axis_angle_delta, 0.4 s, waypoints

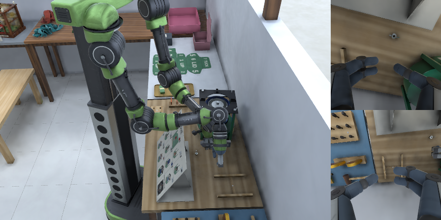R 536 -170 262, 0 0 -100, -37 93 0, 30, tips 0 -24 129, 12 23 131, -12 23 131. L 430 64 94, 4 -2 -100, -49 87 -4, 30, tips 0 24 130, 12 -23 131, -12 -23 130. Base. Camera 663 -1054 1327, -30 70 -65, 93 36 -4

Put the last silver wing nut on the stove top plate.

right position: 0.0 0.0 0.0; gripper: 3.0; thumb: 0.0 0.0 0.0; index: 0.0 0.1 0.0; middle: 0.0 0.0 0.0
left position: -5.7 -1.4 -6.9; rotation: 0.04 0.12 0.99 21.3; thumb: 0.0 0.1 0.0; index: 0.0 0.0 0.0; middle: 0.0 0.0 0.0
base: 0.0 0.0 0.0
